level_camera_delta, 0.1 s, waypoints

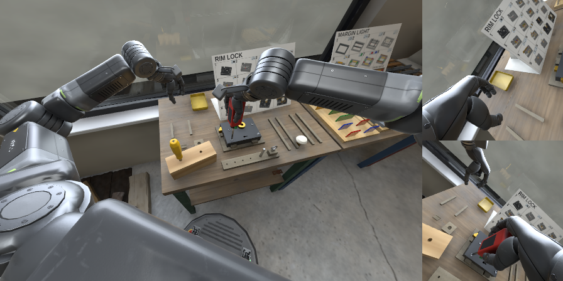R 66 350 360, 0 100 1, -32 -1 95, 36, tips 16 19 124, 22 69 125, 5 70 125, -13 71 122, -27 67 109. L -154 383 506, 0 100 0, -35 0 -94, 46, tips 15 -17 124, 23 -77 125, 6 -77 126, -10 -40 66, -22 -39 59. Base. Head 21 51. Camera 556, -2 82 58, 100 2 0

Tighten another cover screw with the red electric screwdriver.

R501494500500500500486t503541485i498477493m499487496r500495498l500500500 L500500500500500500501t500501500i500500500m500500500r500500500l501500499 B500500499 E496500
